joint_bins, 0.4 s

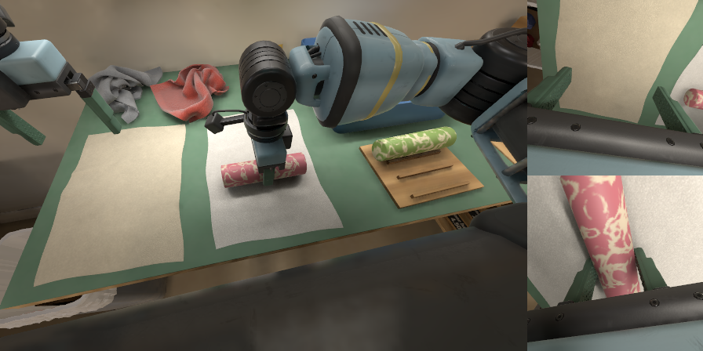R joints 123 26 -89 111 90 -91 -4, 450 -68 27, 0 0 -100, 100 -1 0, 50. L joints 144 47 -95 103 105 -97 56, 508 240 152, 0 0 -100, 0 -100 0, 110. Torso joints 301. Base. Head -12 58. Camera 214 -14 387, 52 -11 -85, -21 -98 0

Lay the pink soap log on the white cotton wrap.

128 128 127 128 128 127 130 167 127 129 132 141 129 128 119 238 128 128 128 128 128 128
